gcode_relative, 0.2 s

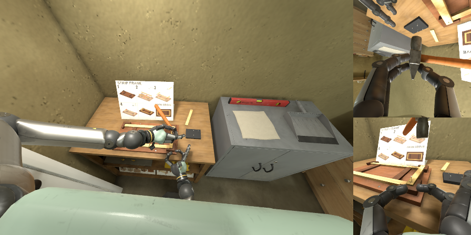R 419 51 54, 92 38 -4, 38 -92 4, 16, tips 0 -18 129, 23 103 129, 0 16 130, -23 103 129. L 467 50 213, 55 -67 -51, 75 65 -5, 13, tips 0 19 143, 23 -13 144, 0 -12 145, -23 -62 147. Base. Head 5 52. Camera 128 8 767, 62 5 -79, 8 -100 0

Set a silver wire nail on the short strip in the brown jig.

T1 G91 G1 X-5.5 Y-2.8 Z0.7 A0.0 B0.0 C0.0 S16.0
T2 G91 G1 X0.0 Y0.0 Z0.0 A0.0 B0.0 C0.0 S0.0
